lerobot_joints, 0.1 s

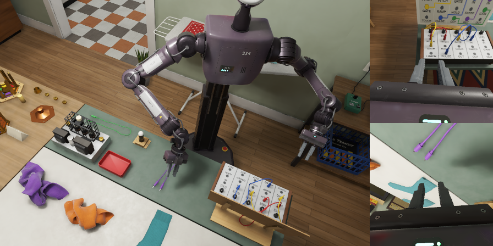R joints 24 57 -58 107 -26 -60 69, 480 -265 116, 55 -20 -81, -22 90 -38, 27. L joints -37 43 36 116 -55 -3 -136, 422 371 239, 69 -39 -62, -49 -87 0, 26. Torso joints 891. Base. Camera 1021 -272 1277, -59 5 -80, 0 100 7
{"right_j1.pos": 23.5, "right_j2.pos": 56.9, "right_j3.pos": -58.5, "right_j4.pos": 107.4, "right_j5.pos": -25.5, "right_j6.pos": -60.3, "right_j7.pos": 69.0, "right_grip.pos": 24, "left_j1.pos": -36.7, "left_j2.pos": 42.9, "left_j3.pos": 35.8, "left_j4.pos": 115.6, "left_j5.pos": -54.9, "left_j6.pos": -3.3, "left_j7.pos": -136.3, "left_grip.pos": 24, "t1.pos": 890.6, "forward.pos": 0.0, "left.pos": 0.0, "turn_left.pos": 0.0}

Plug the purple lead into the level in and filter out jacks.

{"right_j1.pos": 18.3, "right_j2.pos": 56.1, "right_j3.pos": -52.4, "right_j4.pos": 105.5, "right_j5.pos": -24.0, "right_j6.pos": -61.4, "right_j7.pos": 80.5, "right_grip.pos": 24, "left_j1.pos": -36.7, "left_j2.pos": 42.9, "left_j3.pos": 35.7, "left_j4.pos": 115.5, "left_j5.pos": -54.9, "left_j6.pos": -3.3, "left_j7.pos": -136.3, "left_grip.pos": 24, "t1.pos": 890.6, "forward.pos": 0.0, "left.pos": 0.0, "turn_left.pos": 0.0}
